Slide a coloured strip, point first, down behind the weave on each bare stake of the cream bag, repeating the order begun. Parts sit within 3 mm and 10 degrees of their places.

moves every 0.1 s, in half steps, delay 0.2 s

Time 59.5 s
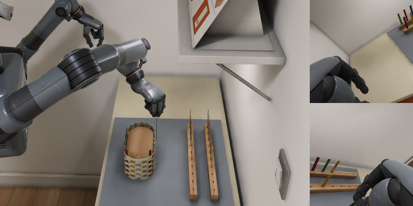C532 R506721585510600499576492435000t516541623i524551624m506545564r486543557e455644523 L443712703501600500401501484005t517468624i525439625m506456575r487460567e357728691

R499506502501500504500
R501512503500500506500
R497514501
R491514501t504508498
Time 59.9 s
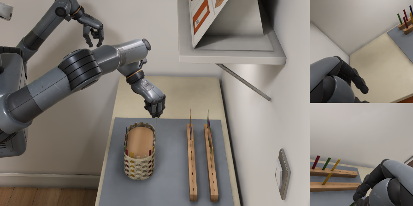C532 R506722586507600499576494435000t516541623i524551624m506545564r486543557e456645523 L443712703501600500401501484005t517468624i525439625m506456575r487460567e357728691

R489514500
R492512499
R496516499
R500518500
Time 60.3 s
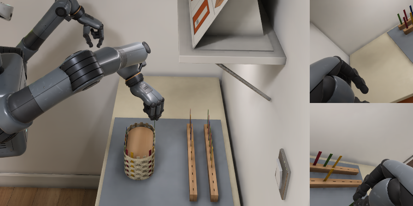C532 R504725586507600499576494436000t517541623i524552624m506545564r486543557e456646524 L443712703501600500401501484005t517468624i525439625m506456575r487460567e357728691

R500514500
R500504500
hold
hold
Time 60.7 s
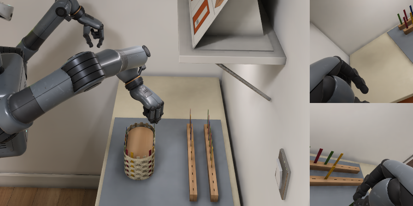C532 R504728586507600499576494436000t517541623i524552624m506545564r486543557e457647524 L443712703501600500401501484005t517468624i525439625m506456575r487460567e357728691

hold
R500520500
R501542498
R499562497
R499570497t502507498i499494498
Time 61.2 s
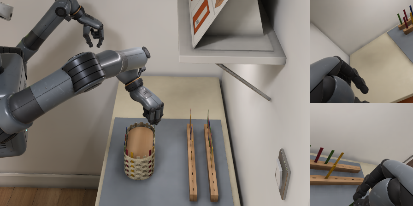C532 R504732586507600499576494435000t517541623i524552624m506545564r486543557e458648525 L443712703501600500401501484005t517468624i525439625m506456575r487460567e357728691

R498568499t501502499i500498499
R500556500t500499500i500500499
R500538500t500498500i500501500
R500522500t500498500i500502500
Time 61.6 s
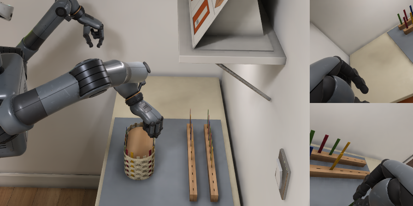C532 R504746586507600499576494436000t516540623i524553624m506545564r486543557e461655528 L443712703501600500401501484005t517468624i525439625m506456575r487460567e357728691

R500510500t500498500i500502500
Rt501494500i501506500m500500502r500499501
Rt501494500i501506500m500499505r500499505
R501494498t500495500i500505501m500498507r500499505
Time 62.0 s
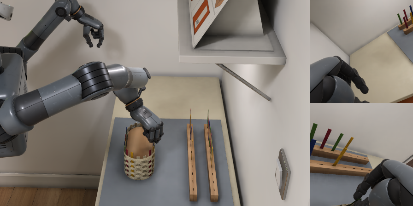C532 R504749586507600499576494435000t517537623i524556624m506545564r486542557e462656529 L443712703501600500401501484005t517468624i525439625m506456575r487460567e357728691

R505466498t500497500i500503501m500499507r500499506
R518440496m500500506r500499505e486470485
R560442485r500499504e493482483
R604462475e505508485
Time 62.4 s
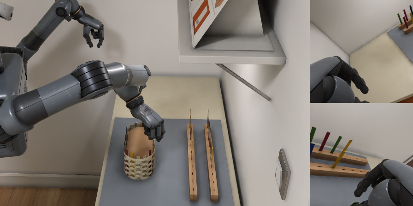C532 R506742585507600499576494436004t517532623i525561625m506543573r487541564e461653527 L443712703501600500401501484005t517468624i525439625m506456575r487460567e357728691

R630484468m500500501e513528492
R635498467501500498500
R628502469501500496500
R616500473
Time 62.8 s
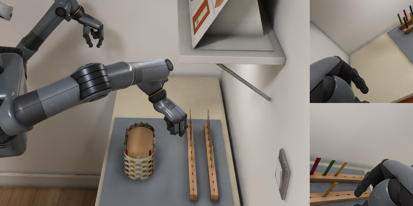C532 R531737579506600499576495435004t517532623i525561625m506544575r487540566e463658526 L443712703501600500401501484005t517468624i525439625m506456575r487460567e357728691

R586500479501500496500
R558502487
R530502494
hold
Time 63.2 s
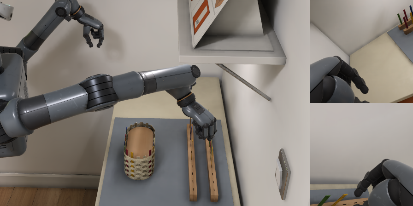C532 R550737574508600500576494435004t517532623i525561625m506544575r487540566e466667530 L443712703501600500401501484005t517468624i525439625m506456575r487460567e357728691

hold
hold
R513522500
R523544500
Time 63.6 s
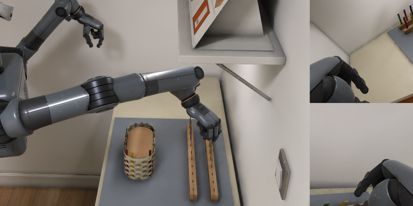C532 R552737574509600500576493435004t517532623i525561625m506544575r487540566e466668530 L443712703501600500401501484005t517468624i525439625m506456575r487460567e357728691

R519552500
R509546499t500502500i500497500
R502530501i500497499
R500514500t500506499i499493498m500500498r500500498
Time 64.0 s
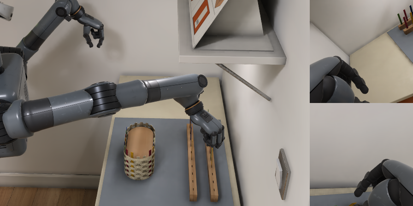C532 R555747574508600500576494435004t517532623i525561625m506544575r487540566e467675533 L443712703501600500401501484005t517468624i525439625m506456575r487460567e357728691

Rt500503500i500495500m500500501r500500501
Rt500503501i500498501m500500501r500500501
Rt500502501i500498501
Rt500504500i500495500
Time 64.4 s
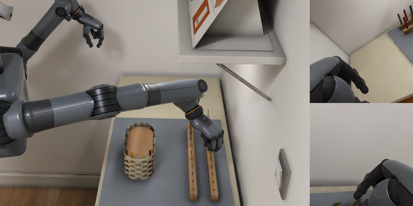C532 R555749574509600500576493435000t517536623i524555625m506544575r487540567e468676534 L443712703501600500401501484005t517468624i525439625m506456575r487460567e357728691

Rt500506500
R498494499t500504499i500496498m500500499
R500468500t501507498i500493497m500500497r500500498
R500434500t501510496i499489495r500500497
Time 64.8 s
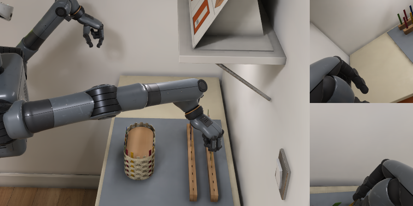C532 R555748574509600500576493435000t517540624i524552625m506544575r487540567e468676534 L443712703501600500401501484005t517468624i525439625m506456575r487460567e357728691

R493398502t502510496i499490496m500500497r500500497
R483376507500502500500i499490496m500500497r500500497
R457380519500506500500m500500497r500500497
R429400534500510500500m500500497r500500497
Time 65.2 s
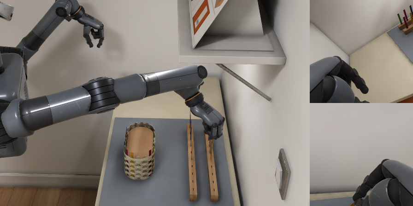C532 R554729575509600500576493435000t516541623i524551625m506544571r487540563e466666531 L443712703501600500401501484005t517468624i525439625m506456575r487460567e357728691

R401440546497512501500
R381470553497512501500m500500497r500500497
R374492557500512500500e474454514
R374500555500512500500m500500497r500501498
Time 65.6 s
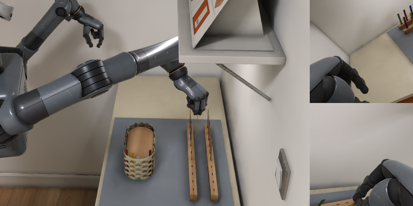C532 R534714584509600499570493429000t516541623i524551625m506544568r487540560e460653531 L443712703501600500401501484005t517468624i525439625m506456575r487460567e357728691

R372502556499512502500
R374502557499512502500
R374502557499514502500t503510497m500501498r500501499
R374504555499512502500
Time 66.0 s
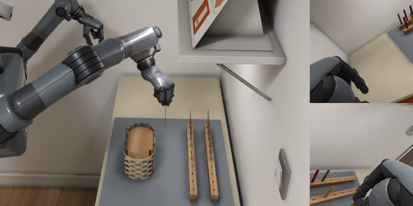C532 R507713596510599499564493423000t516541623i524551625m506544565r487541558e455646536 L443712703501600500401501484005t517468624i525439625m506456575r487460567e357728691

R381510553499510502500
R397518546499508502500
R432530531
R465536515
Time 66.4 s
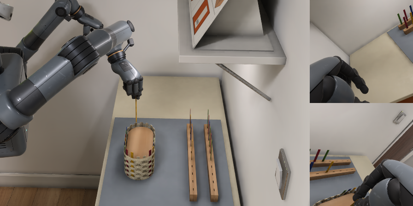C532 R483715607510599497558492419000t516541623i524551625m506545563r487542557e451644546 L443712703501600500401501484005t517468624i525439625m506456575r487460567e357728691

R488526504
hold
R500502500500500500500
Rt504510497r500501499
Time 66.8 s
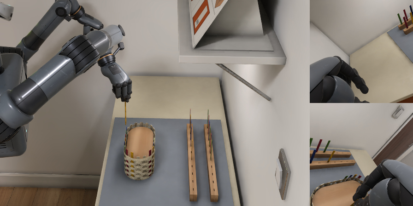C532 R478720609509600497558493419000t516541623i524551625m506545563r487542557e451646549 L443712703501600500401501484005t517468624i525439625m506456575r487460567e357728691

R500502500
R500508500499500497500
R500516500499500496500
R502516501
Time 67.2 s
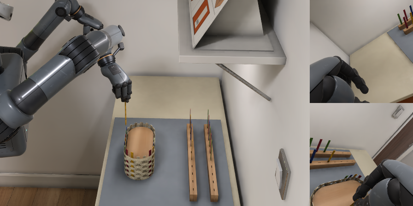C532 R478721609510599497557492419000t516541623i524551625m506545563r486543556e451647549 L443712703501600500401501484005t517468624i525439625m506456575r487460567e357728691

R505514498
R508514496
R508514496
R504516499
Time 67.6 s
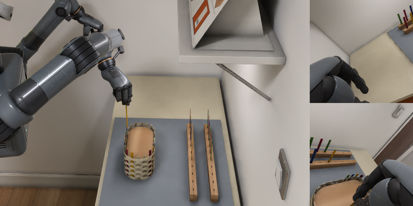C532 R479724609511599497557491419000t516541623i524551625m506545563r486543556e452648550 L443712703501600500401501484005t517468624i525439625m506456575r487460567e357728691

R500518500
hold
R498504499
hold
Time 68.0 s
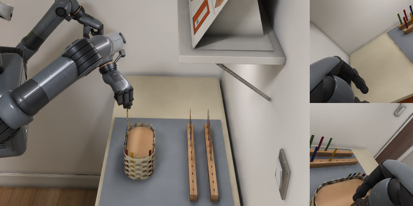C532 R479728609511599497557491419000t516541623i524551625m506545563r486543556e453650550 L443712703501600500401501484005t517468624i525439625m506456575r487460567e357728691

hold
R501518498
R501540498e502512513
R501562498e506524519
R500568500t503507497i499493497
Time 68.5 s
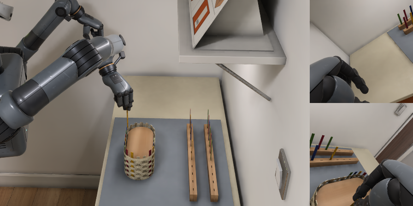C532 R479732609511599497557491419000t516541623i524551625m506545563r486543556e453651551 L443712703501600500401501484005t517468624i525439625m506456575r487460567e357728691

R500566500500500500500t501503499i500497499
R500556500t500499500i500501500
R498538499t500499500i500501500
R498520499t500498500i500502500
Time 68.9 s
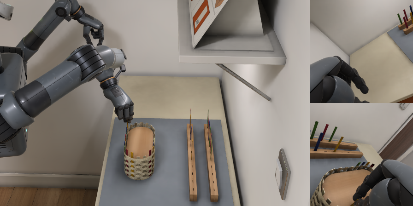C532 R480746609511599496557491418000t516540623i524552625m506545563r486543556e455658555 L443712703501600500401501484005t517468624i525439625m506456575r487460567e357728691

R501508498t500498500i500502500
Rt501494500i501506500m500500502r500499502
R500500500t501493500i501508500m500500506r500499505
R500494500m500498507r500499505
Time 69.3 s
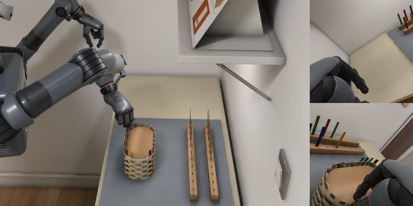C532 R480749609511599497557491419000t516537623i524555625m506545564r486543557e455659556 L443712703501600500401501484005t517468624i525439625m506456575r487460567e357728691

R500468500m500499507r500499505
R502434494500498500500t500498500i500502500m500500505r500499505
R509406469500488500500t501493500i501507500m500501504r500499505
R514394441501480503500t500487500i501512500
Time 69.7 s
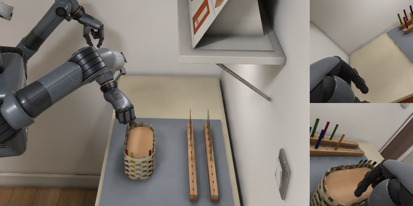C532 R480742608511599497558491419004t516531623i525562625m506543572r487541563e455655553 L443712703501600499401501484005t517468624i525439625m506456575r487460567e357728691

R522404412501470504500t500484500i501516500
R531426390499462504500t500482500i502517500
R535448377499460504500t500485500i501515500
R537460371501460504500e465478330
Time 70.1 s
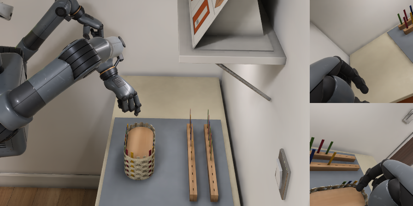C532 R484722591510600499574492433030t517514623i526579625m506544574r487540567e453641528 L443712703501600499401501484005t517468624i525439625m506456575r487460567e357728691

R536470368498460506500
R535474366498458506500
R537476367499458504500
R539478365499460504500
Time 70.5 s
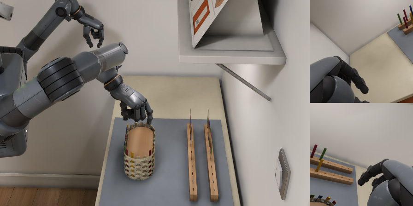C532 R492715564506600502591495459044t517505623i527588625m506544574r487540567e443640491 L443712703501600499401501484005t517468624i525439625m506456575r487460567e357728691

R539478367497460503500
R537478367496460505500
R537478367496458505500
R538478369497460503500
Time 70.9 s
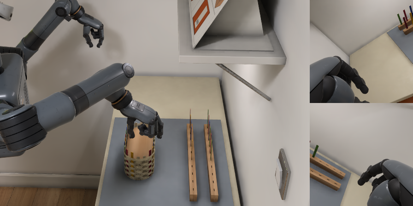C532 R499710535503600502599498489045t517505623i527588625m506544574r487540567e423655463 L443712703501600499401501484005t517468624i525439625m506456575r487460567e357728691

R536480375497468501500
R531482388497476501500
R524486415497486501500
R516490444497494501500
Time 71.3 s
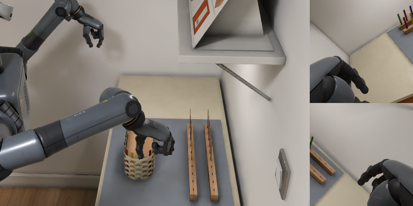C532 R507706508501600501599499513045t517505623i527588625m506544574r487540567e409666454 L443712703501600500401501484005t517468624i525439625m506456575r487460567e357728691

R507494473498498499500
hold
hold
hold
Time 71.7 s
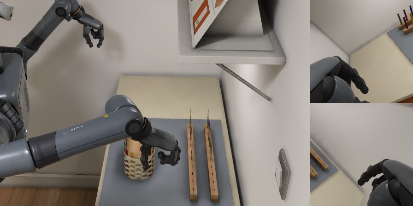C532 R509704500501600500599499516045t517505623i527588625m506544574r487540567e408667453 L443712703501600500401501484005t517468624i525439625m506456575r487460567e357728691

hold
L505502498498500499500
L515506495494500500500
L525510490492498499500e521508501
L535514485488498498500e530512500
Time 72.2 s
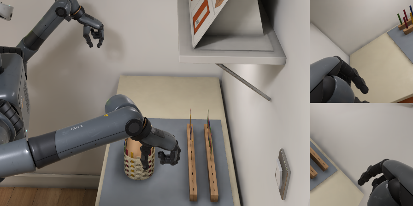C532 R509704500501600500599499516045t517505623i527588625m506544574r487540567e408667453 L444712703501600498401501484005t517468624i525439625m506456575r487460567e357728691

L548518479484498498500e536512500
L557520471481496500500e542510500
L566522464480496502500e551512499
L575524455478498501500e558512499
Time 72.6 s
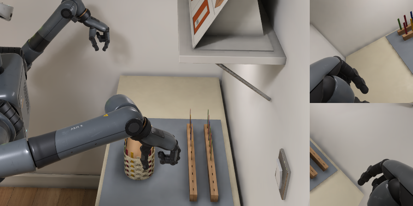C532 R509704501501600500599499516045t517505623i527588625m506544574r487540567e408667453 L452715698501599488402499482005t517468624i525439625m506456575r487460567e365730692

L583524446478498503500e565510497
L588524436479496505500e572508496
L592522425479496505500e577504493
L594520414481496506500e578500489
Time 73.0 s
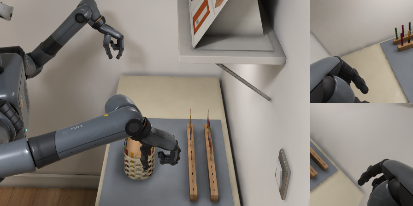C532 R509704501501600500599499516045t517505623i527588625m506544574r487540567e408667453 L469720687499596473402493481005t517469624i525439625m506456575r487460567e379732691

L595518404484496509500
L594518397488496511500
L590518390490496509500e585482481
L582516387494494511500e583472481
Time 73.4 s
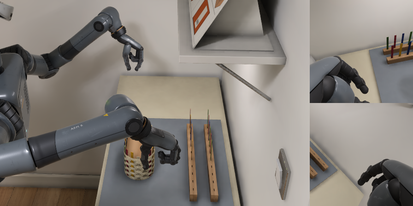C532 R509704501501600500599499516045t517505623i527588625m506544574r487540567e408667453 L489724667493592461403484480005t517468624i525438625m506456575r487460567e398730689

L577516385500492511500e583466476
L571516389506492508500e580462473
L562514397508490507500e575454474
L557514406513488505500e569452472
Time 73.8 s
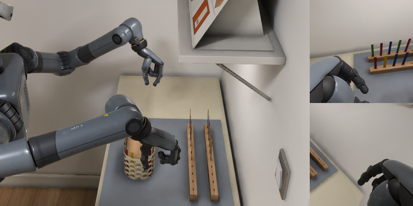C532 R509704501501600500599499516045t517505623i527588625m506544574r487540567e408667453 L506728643486590459406475476005t517468624i525438625m506456575r487460567e416723683

L550514418516488502500e561450471
L546512429518486498500e557446469
L542510443520486497500e549444471
L539508456521486495500e545444469
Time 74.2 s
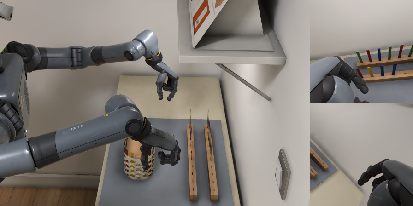C532 R509705500501600500599499516045t517505623i527588625m506544574r487540567e408667453 L518731624486594468409475466005t517468624i525438625m506456575r487460567e430711677

L539504469520484490500e538446471
L535500479519484488500e530448475
L532496488519486488500e526452475
L527494495517488489500e517456481
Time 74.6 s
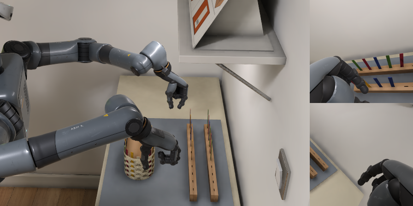C532 R509705500501600500599499516045t517505623i527588625m506544574r487540567e408667453 L527733616494598482413486453005t517469624i525438625m506456575r487460567e438699671

L526490499515490488500e515460482
L522488504513490488500e514468484
L518490504512492491500e512474485
L513492505509494493500e506480489
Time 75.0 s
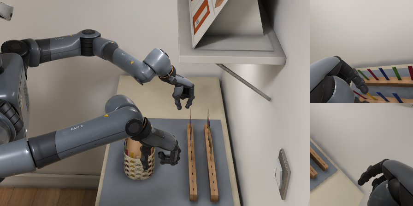C532 R509705501501600500599499516045t517505623i527588625m506544574r487540567e408667453 L533731615504600494417500445005t517469624i525438625m506456575r487460567e442691666

L509494503e503486497
hold
L501498503501500498500
L500500500
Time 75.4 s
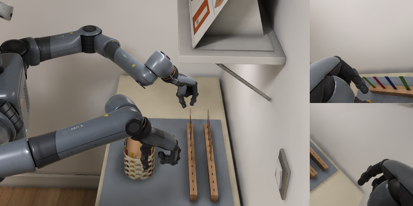C532 R509704500501600500599499516045t517505623i527588625m506544574r487540567e408667453 L536730616509600499419507442005t517469624i525438625m506456575r487460567e443688665

hold
hold
hold
L509522499
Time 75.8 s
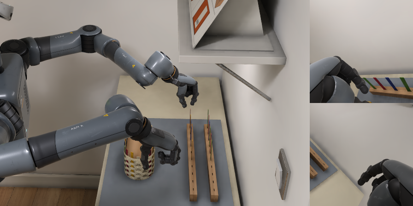C532 R509705501501600500599499516045t517505623i527588625m506544574r487540567e408667453 L536730616510600500419508442005t517469624i525438625m506456575r487460567e443688665

L516546497
L518564498
L515570499
L507562498
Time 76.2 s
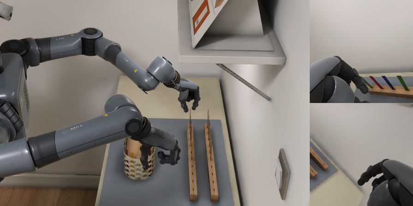C532 R509704500501600500599499516045t517505623i527588625m506544574r487540567e408667453 L539738616509600500419507442005t517469624i525438625m506456575r487460567e444692663

L500546500t500497500i500502500
L500528500t500496499i500502499
L500514500t500493498i499506498m500500497r500500498
L500504500t500496500i500504500m500500499r500500501
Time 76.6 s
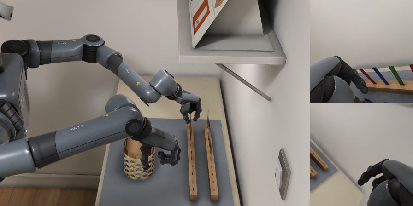C532 R509704501501600500599499516045t517505623i527588625m506544574r487540567e408667453 L540748616509600500419507442002t517466624i525440625m506456575r487460567e444697661

Li500501501m500500501r500500501
Lt500499501i500501501r500500501
Lt500496500i500504500m500500501
Lt500496500
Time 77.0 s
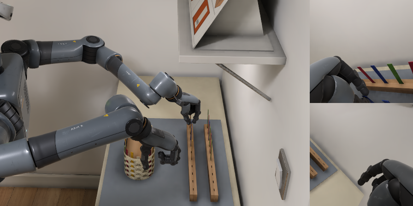C532 R509705500501600500599499516045t517505623i527588625m506544574r487540567e408667453 L540749616509600500419508442000t517462624i524443625m506456575r487460567e444698661

L500494500t500496500i500505500
L500468500t500499499i500502499e501478503
L498434499500502500500t501495498i500505498m500500498r500500498e502462505
L495398496500510500500t501491496i499508496m500500497r500500497e498452512
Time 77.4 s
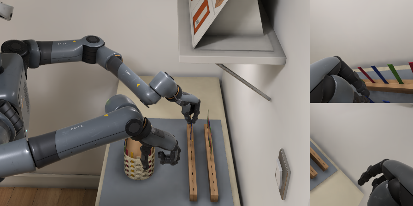C532 R509705501501600500599499516045t517505623i527588625m506544574r487540567e408667453 L540746616510600500419508442000t517460624i524447625m506456575r487460567e444696662

L488378487500522500500t501490496i499508496m500500497r500500497e491448520
L471378468500548500500i499509496m500500497r500500497e479450535
L450396448500572500500t502492498m500500497r500500497e469456546
L431432427500584500500m500500497r500500497
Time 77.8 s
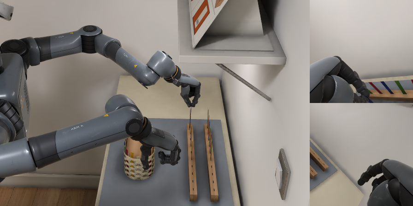C532 R509704500501600500599499516045t517505623i527588625m506544574r487540567e408667453 L537723612509600498409508458000t516458622i524448624m506456572r487460563e442685666

L416466409498588499500m500500497r500500497
L409492402497588501500
L408498400499588502500t503492497m500500497r500499497
L409500398499588502500e499504502
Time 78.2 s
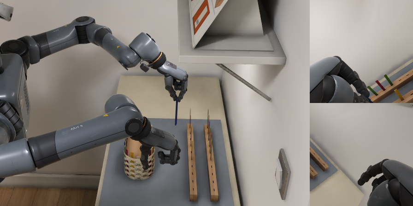C532 R509704501501600500599499516045t517505623i527588625m506544574r487540567e408667453 L519714594507600493402508520000t516458623i524448624m506456568r487460560e436683674

L409502398497586501500m500500497r500499498e507502492
L413504404497572501500
L422512415497554501500
L445522440497532501500m500499499r500499499
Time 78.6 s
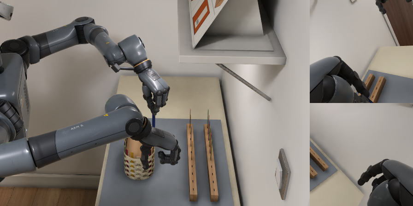C532 R509704501501600500599499516045t517505623i527588625m506544574r487540567e408667453 L500714573501600492430507571000t516458623i524448624m506456565r487458557e437683673

L470530466
L488522487500502500500
hold
hold
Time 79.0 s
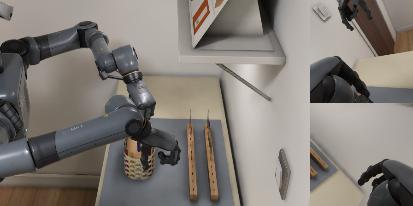C532 R509705500501600500599499516045t517505623i527588625m506544574r487540567e408667453 L492718564500600491441507581000t516458623i524448624m506455564r486457556e439686670

L498500499
L498502499
L498512499
L496522499
L496522499
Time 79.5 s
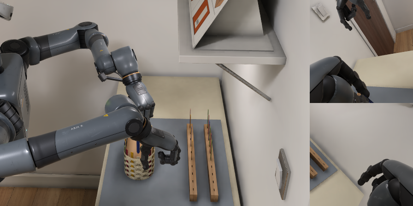C532 R509704500501600500599499516045t517505623i527588625m506544574r487540567e408667453 L492720564500600491441507581000t516458623i524448624m506455564r486457556e439687670

L499516502
L500514506
L501514509
L501514509
